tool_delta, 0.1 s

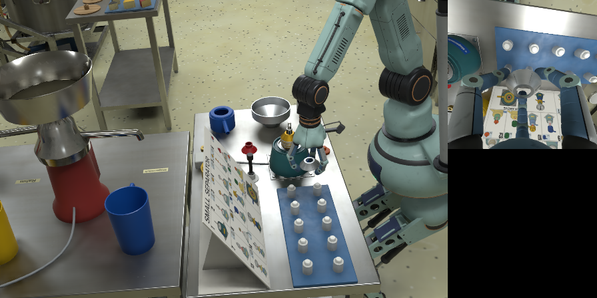R 175 897 1149, 0 100 0, -38 0 -93, 49, tips 0 -33 147, 28 16 147, -28 16 147. Base. Camera 1063, -5 58 81, 100 9 0

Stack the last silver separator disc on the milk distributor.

R473456486501500503500t500500500i500501500m500500500
